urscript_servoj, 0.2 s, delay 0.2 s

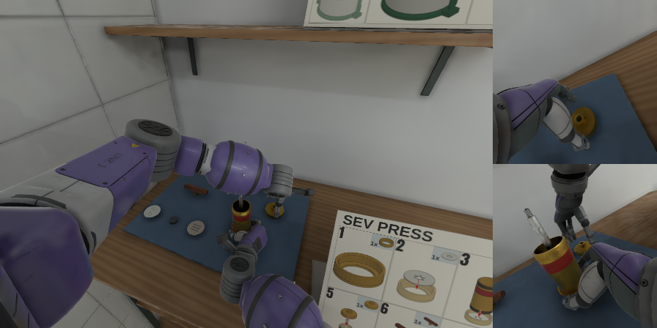R joints 50 -11 -88 66 -28 -60 154, 438 272 27, 39 73 -56, 88 -47 0, 39, tips 15 11 124, 15 85 125, 7 45 62, -10 43 55. L joints 91 39 -106 87 40 -65 98, 561 217 54, 0 0 -100, -88 -48 0, 79, tips 15 0 125, 24 -94 126, 6 -94 125, -10 -41 66. Torso joints 513. Base. Camera 107 47 573, 68 43 -59, 54 -84 0
servoj([0.8724, -0.1965, -1.5436, 1.1466, -0.4967, -1.0488, 2.6845]) # right
rq_move(151) # right
set_thumb([0.015, 0.011, 0.124]) # right
set_index([0.015, 0.085, 0.125]) # right
set_middle([0.007, 0.045, 0.062]) # right
set_ring([-0.010, 0.043, 0.055]) # right
servoj([1.5920, 0.6789, -1.8554, 1.5260, 0.6941, -1.1423, 1.7162]) # left
rq_move(45) # left
set_thumb([0.015, 0.000, 0.125]) # left
set_index([0.024, -0.094, 0.126]) # left
set_middle([0.006, -0.094, 0.125]) # left
set_ring([-0.010, -0.041, 0.066]) # left
set_torso([0.513])
set_base([0.000, 0.000, 0.0000])

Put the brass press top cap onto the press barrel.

servoj([0.8728, -0.1965, -1.5444, 1.1454, -0.4981, -1.0487, 2.6847]) # right
rq_move(190) # right
set_thumb([0.014, 0.038, 0.120]) # right
set_index([0.017, 0.057, 0.121]) # right
set_middle([0.007, 0.044, 0.063]) # right
servoj([1.5395, 0.6529, -1.8554, 1.4658, 0.6565, -1.1025, 1.7322]) # left
rq_move(79) # left
set_thumb([0.015, -0.006, 0.125]) # left
set_index([0.024, -0.090, 0.125]) # left
set_middle([0.006, -0.089, 0.125]) # left
set_ring([-0.010, -0.040, 0.065]) # left
